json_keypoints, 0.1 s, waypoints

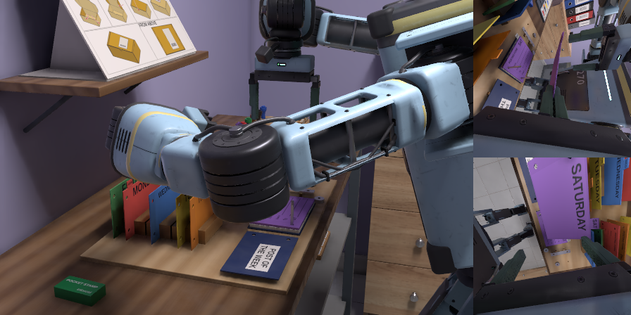R 336 10 1091, 0 0 -100, 100 1 0, 110. L 396 156 1057, -57 -76 -31, -47 0 88, 1. Base. Camera 73 1080 1357, 31 -90 -31, -95 -32 0
{"right": {"points": [336.1, 9.8, 1211.0, 271.0, 9.3, 1091.1, 400.7, 10.1, 1090.9]}, "left": {"points": [464.5, 247.0, 1093.7, 390.6, 156.0, 1066.2, 400.7, 156.0, 1047.3]}, "base": [0.0, 0.0, 0.000]}

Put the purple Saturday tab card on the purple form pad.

{"right": {"points": [336.0, 9.5, 1211.3, 270.9, 9.1, 1091.4, 400.7, 9.9, 1091.2]}, "left": {"points": [456.6, 187.8, 1072.4, 378.5, 96.6, 1062.7, 383.7, 96.4, 1043.3]}, "base": [-0.4, -0.3, 0.000]}
